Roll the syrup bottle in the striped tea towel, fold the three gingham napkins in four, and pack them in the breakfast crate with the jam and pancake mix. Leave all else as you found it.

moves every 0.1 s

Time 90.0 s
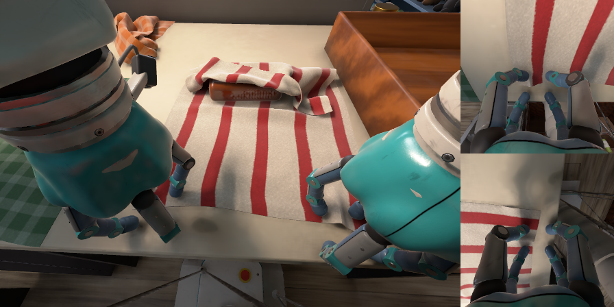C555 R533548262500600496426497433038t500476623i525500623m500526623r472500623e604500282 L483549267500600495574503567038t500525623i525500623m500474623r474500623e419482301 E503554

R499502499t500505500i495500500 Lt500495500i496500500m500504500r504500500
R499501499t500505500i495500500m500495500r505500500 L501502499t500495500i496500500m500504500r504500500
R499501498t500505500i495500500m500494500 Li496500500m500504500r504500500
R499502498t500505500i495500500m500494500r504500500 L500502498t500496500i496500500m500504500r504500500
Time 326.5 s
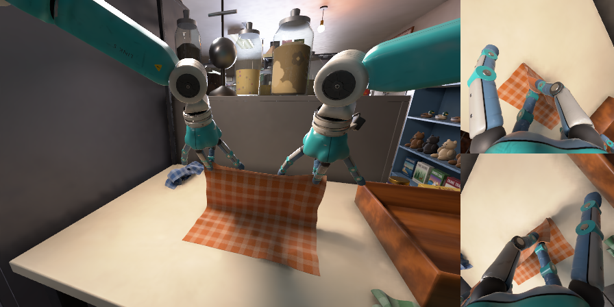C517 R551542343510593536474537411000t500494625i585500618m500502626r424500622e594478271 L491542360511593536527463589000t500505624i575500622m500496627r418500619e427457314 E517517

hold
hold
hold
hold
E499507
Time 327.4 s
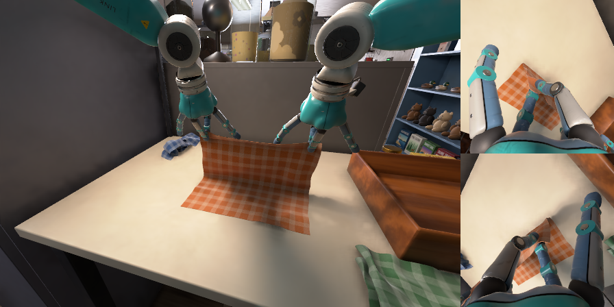C528 R548537345509593536476537411000t500494625i585500618m500502626r424500622e593473274 L488538361510593536524462589000t500505624i575500622m500496627r417500619e425452313 E516528

E492561
hold
hold
hold
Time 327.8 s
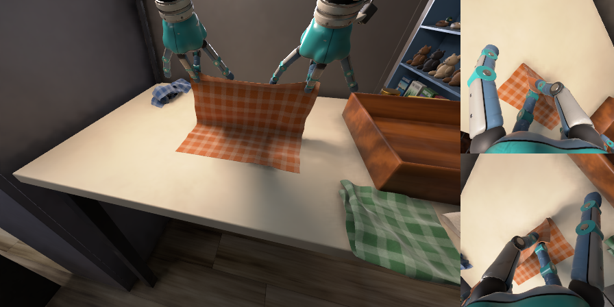C540 R545533348508593537478538410000t500494625i585500618m500502626r424500622e592469278 L484533362509593536522462590000t500505624i575500622m500496627r417500619e422448312 E514540

hold
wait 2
R499504500 L499504499
R498509501 L498509500
R497511501 L497512500e504505502
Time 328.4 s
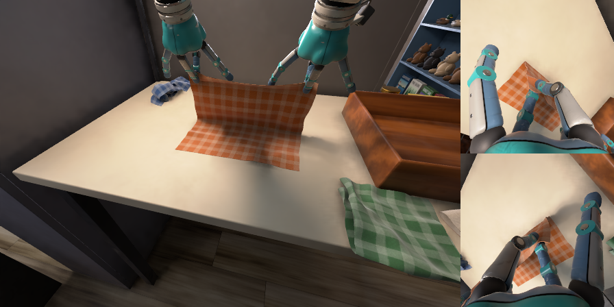C540 R544535348508593537478537410000t500494625i585500618m500502626r424500622e591470279 L484535362509593536522462590000t500505624i575500622m500496627r417500619e422449313 E514540

R497511500 L497511499
R497510497 L497510496
R496510493 L497511493
R495510489 L496510489
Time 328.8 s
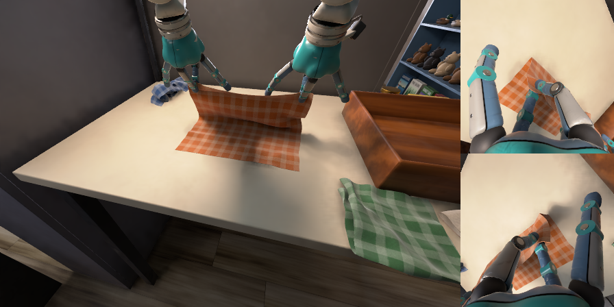C540 R543540347508593537478537410000t500494625i585500618m500502626r424500622e589473279 L482541361509593536522462590000t500505624i575500622m500496627r417500619e423451313 E514540

R495510485e502501500 L495510485
R495510483e504501499 L494510483
R495510483 L494510483
R495512483 L494511484
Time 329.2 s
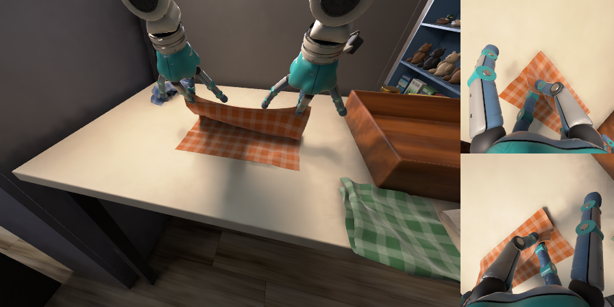C540 R541545341508593537478538410000t500494625i585500618m500502626r424500622e591474278 L480546354509593536522462590000t500505624i575500622m500496627r417500619e421452313 E514540

R495512484 L495513485
R495513484 L495514485500500501500
R495514484 L495514484
R496514486 L496513486
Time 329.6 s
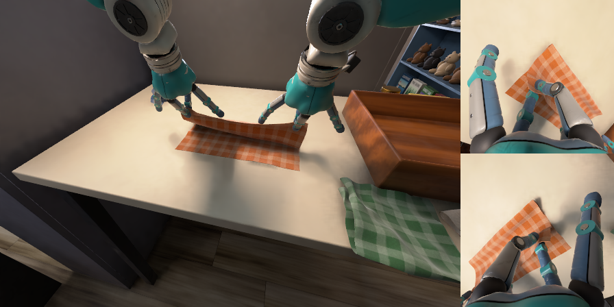C540 R539551334508593537478538410000t500494625i585500618m500502626r424500622e592477277 L478552348509593536522463590000t500505624i575500622m500496627r417500619e419455313 E514540

R496513487 L496513488
R497511489 L497512489e501506501
R498510491 L498510490
R498509492 L498509492
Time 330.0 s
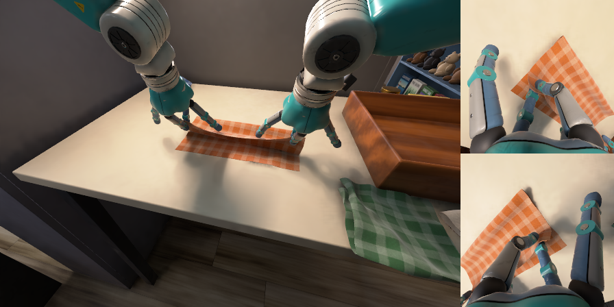C540 R537557330508593537478538410000t500494625i585500618m500502626r424500622e592481277 L477558344509593536522463590000t500505624i575500622m500496627r417500619e419459314 E514540

R498509492 L497509493
R498508494 L498508494
R499508494500500499500 L499508494
R500507496 L499507495
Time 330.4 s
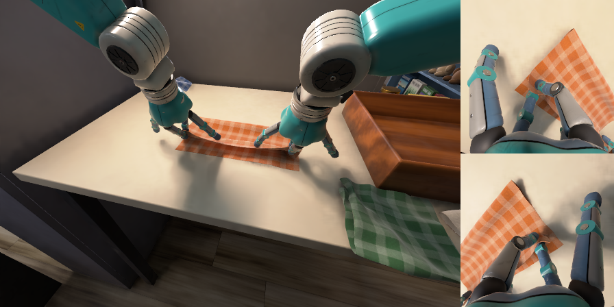C540 R537561327509593537478538410000t500494625i585500618m500502626r424500622e591483276 L476562341509593536522463590000t500505624i575500622m500496627r417500619e419462314 E514540

R499506497 L499506497
R500503498
R500500498 L500500499
hold
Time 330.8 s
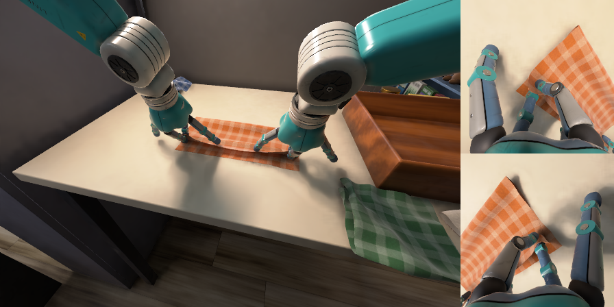C540 R537563327509593537478538410000t500494625i585500618m500502626r424500622e591485276 L476564340509593536522463590000t500505624i575500622m500496627r417500619e419464314 E514540

hold
R500498498 L499498498
R500498497t500514491i501500499m500479488r497500499 L499497497t500489492i503500499m500522487r496500497
R499497496t500501495i506500495m500496495r489500494 L499497496t500501497i512500494m500505495r493500495
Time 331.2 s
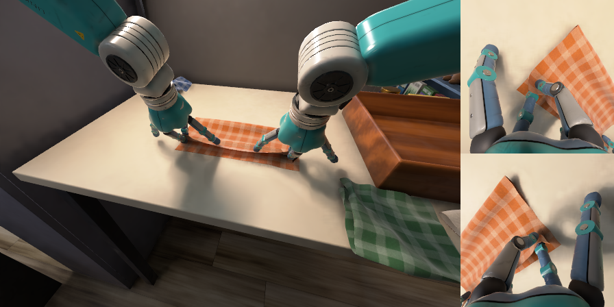C540 R537563326509593537478538410000t500494625i585500618m500502626r423500621e591485276 L476564340509593536522463590000t500505624i577500621m500496627r417500619e418464314 E514540

R499497496t500487499i507500495m500515499r485500491 L499497496t500512499i513500492m500486498r488500491
R499497496t500486498m500520498r485500490 L498497496t500514500i514500491m500481498r489500492
R499497496t500486500i506500495m500520496r489500492 L499497496t500515501i511500492m500481496
R499497496t500494500m500512498r493500494 L499497496t500507501i509500493m500489498
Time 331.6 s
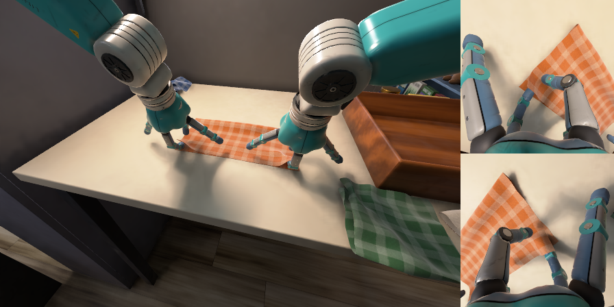C540 R536562325509593537478538410025t500480623i590500614m500518623r407500611e592484276 L476563338509593536522463590025t500520623i592500612m500482623r407500611e418463314 E514540

R499497496t500499500i503500497m500504499r496500496 L499497496t500502500m500496499r497500497
R499497496i504500497 L499497496m500500501
R499497496i505500496r499500499 L499497496r498500498
Rr500500501 Lm500501500
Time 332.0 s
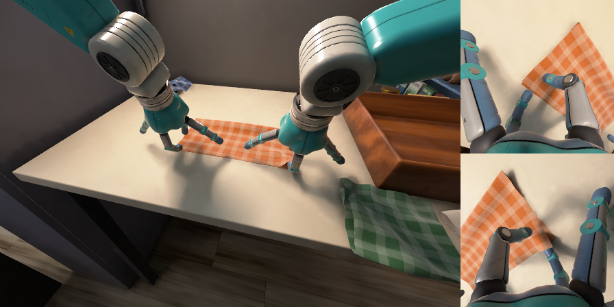C540 R536562323509593537478538410027t500480623i592500612m500520623r404500608e592484276 L475563337509593536522463590027t500520623i596500609m500480623r404500609e417463313 E514540

Ri503500497
Ri503500497r499500500
Ri503500497
R499498499t500495500i502500498m500505500 L500498498t500504500m500495500
R499495497t500486500m500513500 L499495496t500513500m500487500
